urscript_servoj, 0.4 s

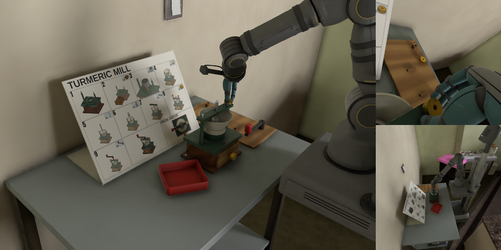R joints -23 10 8 113 -42 67 116, 429 84 177, 0 0 -100, 42 -91 0, 23, tips 13 21 104, 18 58 105, 4 57 105. Torso joints 537. Base. Camera -87 907 640, 55 -67 -50, -76 -65 5
servoj([-0.3931, 0.1815, 0.1323, 1.9798, -0.7366, 1.1696, 2.0322])
rq_move(181)
set_thumb([0.013, 0.021, 0.104])
set_index([0.018, 0.058, 0.105])
set_middle([0.004, 0.057, 0.105])
set_torso([0.537])
set_base([0.000, 0.000, 0.0000])

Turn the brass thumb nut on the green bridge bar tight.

servoj([-0.3899, 0.1589, 0.1340, 2.0077, -0.7571, 1.1328, 1.9999])
rq_move(247)
set_thumb([0.016, 0.053, 0.090])
set_index([0.017, 0.037, 0.097])
set_middle([0.004, 0.047, 0.101])
